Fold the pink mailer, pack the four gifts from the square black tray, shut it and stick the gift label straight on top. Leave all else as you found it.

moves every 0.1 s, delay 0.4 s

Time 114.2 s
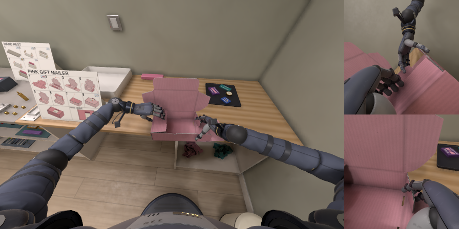C549 R535631341442581512516497599096t515485621i525609622m502618620r488606621l472604602e627585267 L481626352552584516415551514064t515494624i521414625m504416625r487417622l473415609e397600283 E500549

L500508500510496510500t500491500i500505501m500501500r500502500
L499508500511496509500e491493496
L498506500511497508500t500491500i500506500m500501500r500501499l500501500
L497506500511497508500t500493500i500507500m500502500r500502499l500502500
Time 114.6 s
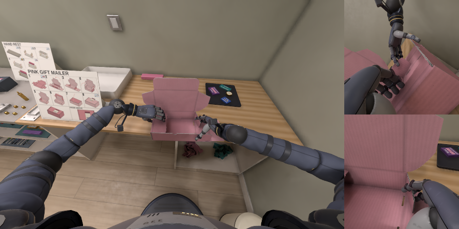C549 R535631341442581512516497599096t515485621i525609622m502618620r488606621l472604602e627585267 L481629352539587530408535517059t515493624i521416625m504422625r487423622l473421609e394599282 E500549

L498506500509497507500i499507500m500503500r500503500l500503500
L497505501508497506500t501496500i499508500m500504500r500503500l500504500
L498503501t501496500m500504500r500504500l500504500
Lt500495499i500506499r500504500l500504500
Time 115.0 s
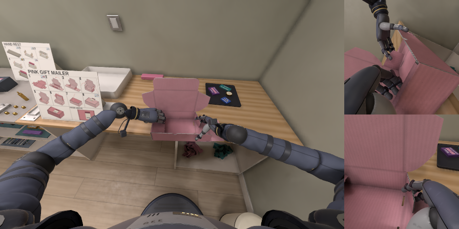C549 R535631341442581512516497599096t515485621i525609622m502618620r488606621l472604602e627585267 L480632352526585546404521516049t515485624i521419625m504423625r487425622l473423609e390596280 E500549

Lt500495499i500506499m500503499l500503500
Lt500494499i500507499m500503499r500503500l500503500
Lt500493499i500507499
Lt500492499i500508499m500502500
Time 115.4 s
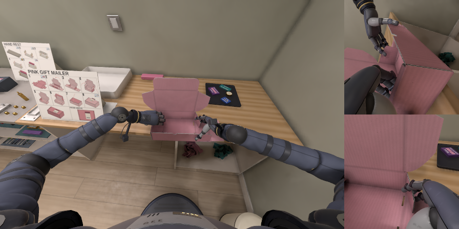C549 R535631341442581512516497599096t515485621i525609622m502618620r488606621l472604602e627585267 L479633352519582554402513514041t516481624i521423626m504427625r487429621l472427609e389596279 E500549

L500501501501500501500t501491499i500508499m500502500r500501500l500501500
L500502501503499503500t501490498i500508499m500503500r500501500l500501500
L499504500506498504500t501488498i500508499m500503500r500502500l500502500
L497505500508498506500t501487498i500509499m500503500r500502500l500502500
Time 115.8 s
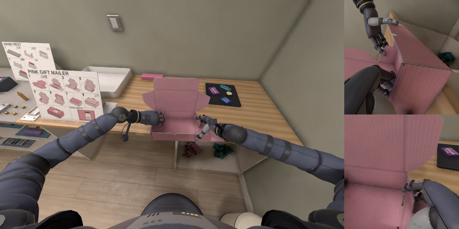C549 R535631340442581512516497599096t515485621i525609622m502618620r488606621l472604602e627585267 L479633352519582554402513514036t515479624i521425625m504430624r487433621l472431609e389596279 E500549

L497505500509498507500t501487498i500509499m500503500r500503500l500503500
L497505500509498506500t502487497i499509498m500504499r500503500l500503500
L497503500508498505500t502487496i499509498m500505499r500504500l500504500
L498501501506499504500t503487496i499509498m500505499
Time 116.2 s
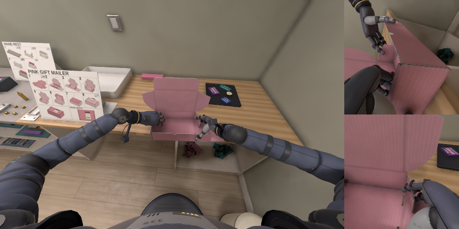C549 R535631340442581512516497599096t515485621i525609622m502618620r488606621l472604602e627585267 L478634353514579560401507513027t515474623i521430625m504434624r487434621l472432609e389597277 E500549

L498499501505500503500t502488497i500509498m500504500r500503500l500503500
L499498501504500502500t502488497m500503500
L500498500t502487496i500508498m500504499r500503500l500503500
L501497500501500501500t502486495i500508498m500505499r500503500l500503500
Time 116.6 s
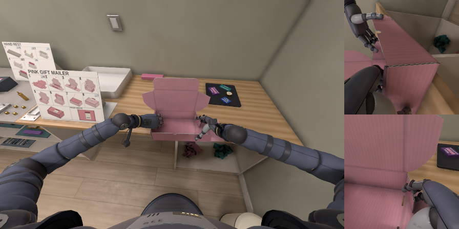C549 R535631341442581512516497599096t515485621i525609622m502618620r488606621l472604602e627585267 L476635353505572570401497511013t515466622i520437624m504439623r487438621l472436609e388598275 E500549

L501497501t502486495i500509498m500505499r500503500l500503500
L501496501t503484494i500510497m500506499r500503500l500503500
L500497501t503482493i499511497m500506498r500503500l500503500
L500498501t503480492i499512496m500507497r500503500
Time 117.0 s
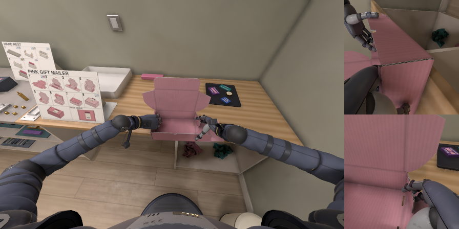C549 R536631340442581512516497599096t515485621i525609622m502618620r488606621l472604602e627585267 L476634353503569573401494510005t515462622i521442624m504442623r487441621l472439609e388598274 E500549

Lt503479492i499513496m501508497r501504498l501503500
Lt503477490i499514494m501509496r501505498
Lt503475489i499515494m501510496l500502500
Lt503474488i499516494m500511496l500502500
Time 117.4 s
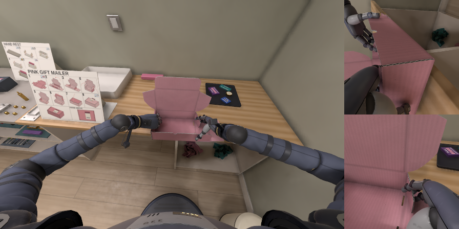C549 R536631340442581512516497599096t515485621i525609622m502618620r488606621l472604602e627585267 L476633353503568573401493510004t516462622i521442625m504443624r487444622l472443609e388598275 E500549

Lt503473487m500511495
Lt503472486i499516493l501502499
L499499500t503470485i498517492l501502499
hold
